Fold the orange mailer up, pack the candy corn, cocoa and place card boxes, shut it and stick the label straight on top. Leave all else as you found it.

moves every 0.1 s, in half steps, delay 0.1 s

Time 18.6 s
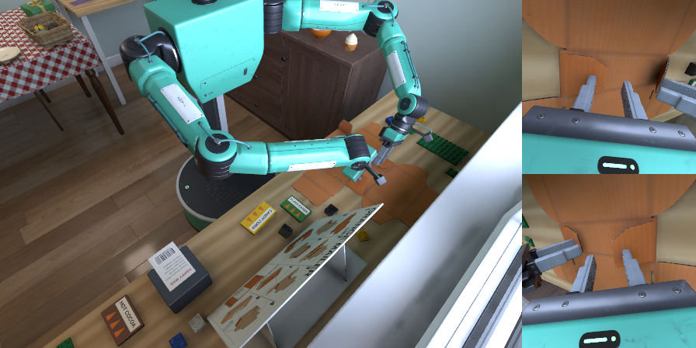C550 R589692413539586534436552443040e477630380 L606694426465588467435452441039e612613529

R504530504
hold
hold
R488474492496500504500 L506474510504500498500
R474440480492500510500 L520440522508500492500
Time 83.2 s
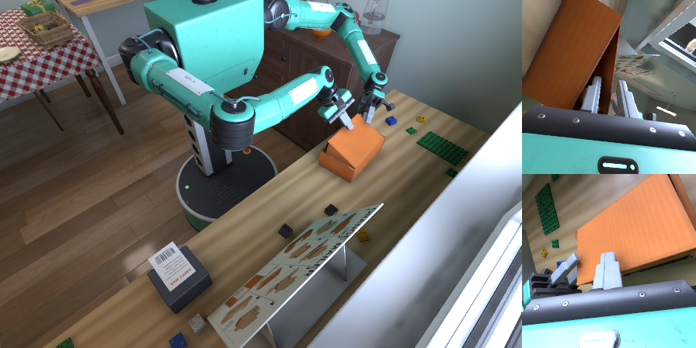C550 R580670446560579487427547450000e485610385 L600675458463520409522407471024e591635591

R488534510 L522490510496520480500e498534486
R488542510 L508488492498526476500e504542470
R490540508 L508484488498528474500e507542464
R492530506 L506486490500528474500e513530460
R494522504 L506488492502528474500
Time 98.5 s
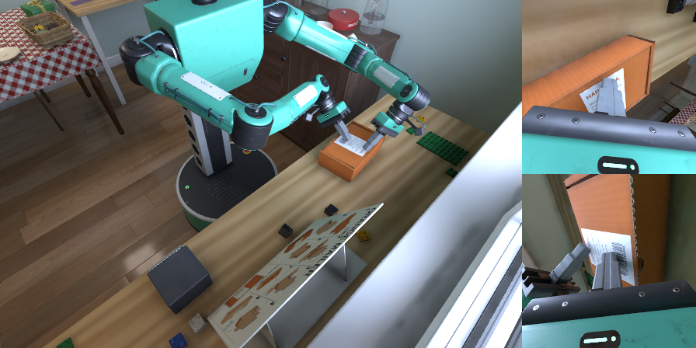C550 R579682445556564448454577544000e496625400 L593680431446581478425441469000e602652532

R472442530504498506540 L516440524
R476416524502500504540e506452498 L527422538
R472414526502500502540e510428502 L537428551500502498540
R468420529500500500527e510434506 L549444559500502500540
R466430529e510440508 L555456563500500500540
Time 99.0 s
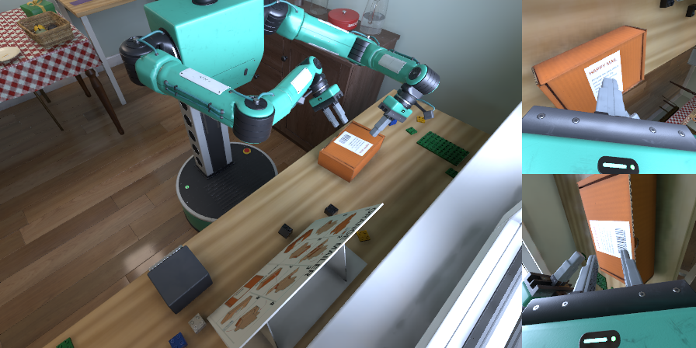C550 R572665452555566449451575545050e498613400 L600666440447582478424442470008e606644539

R476456522e506458508 L559464567500500500531
L555470563
L533482539
hold
L498498500
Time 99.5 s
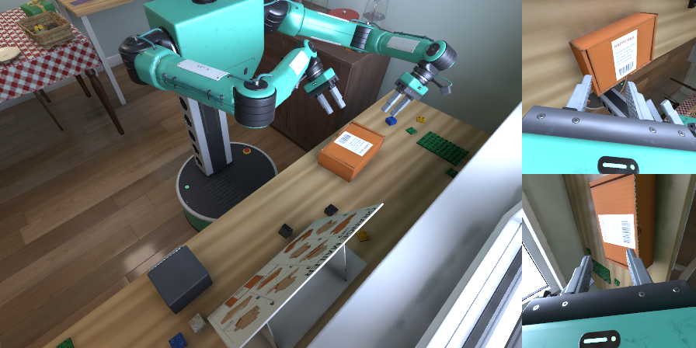C550 R568658456555566449451575545050e498607401 L613659454446581478425442470050e607639548

R496498500
hold
hold
hold
R496498500
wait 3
R464500473502484502540 L498486526500500500540
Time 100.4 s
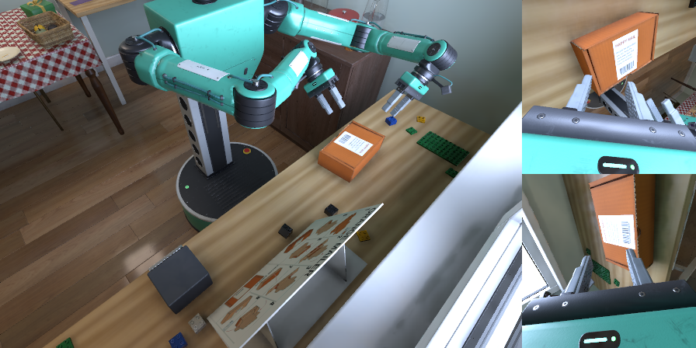C550 R568658456555566449451575545050e498607400 L613659453446581478425442469050e607639548

R429500447504468504540 L499474552500500500540
R411498433504462504540 L497466562500500498540
R413498435502462502532 L497468562500500498528
R415500435500460502500 L501468564
R415500435500460500500 L503470564
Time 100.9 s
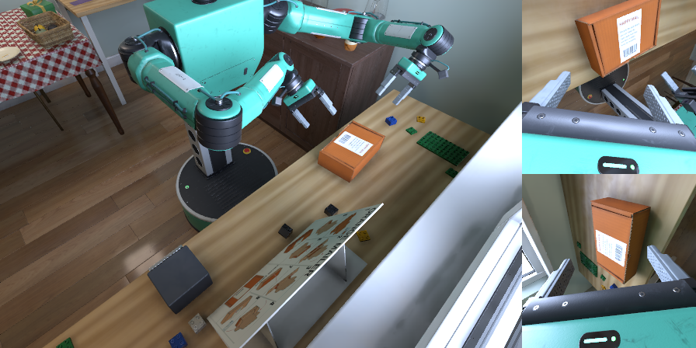C550 R548658440566569470437573528110e472603374 L613652469447582478424443469110e605633562

R415498437500462496500 L501468564
R419498441498464494500 L499470558
R447498463498476496500 L497480538
hold
R500500500
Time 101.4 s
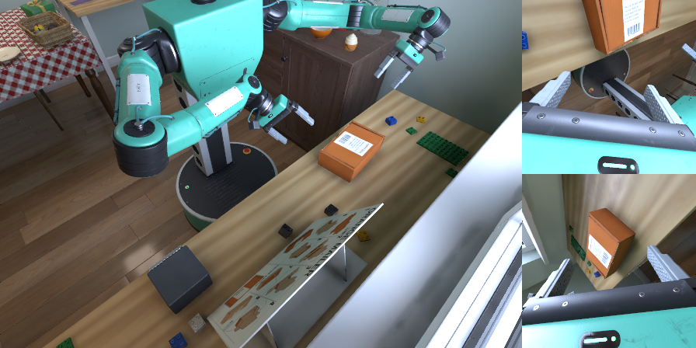C550 R532658428574566487435575511110e441602360 L613646480447582478424443469110e603628572

hold
hold
hold
R496498500 L494496500
R496498498 L494496500
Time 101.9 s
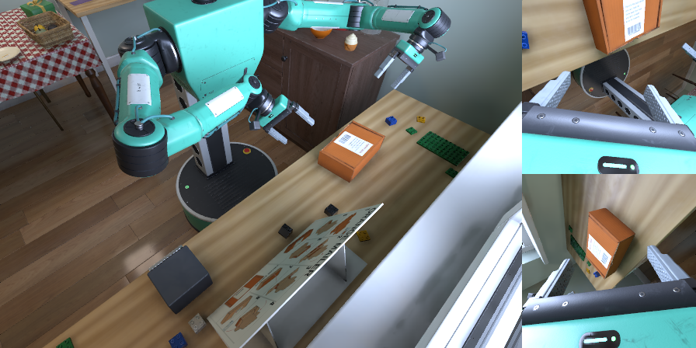C550 R533658428574566487435575511110e441602360 L613647480447582478424442469110e603628572

hold
hold
hold
hold
hold
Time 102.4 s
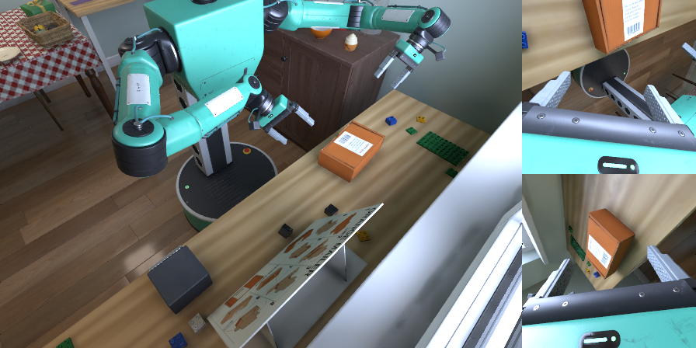C550 R533658428574566487435575511110e441602360 L613647480447582478424442469110e603628572

hold
hold
hold
hold
hold
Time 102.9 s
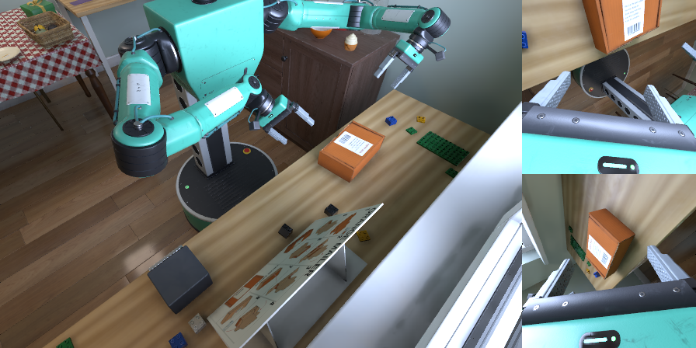C550 R533658428574566487435575511110e441602360 L613647480447582478424442469110e603628572

done
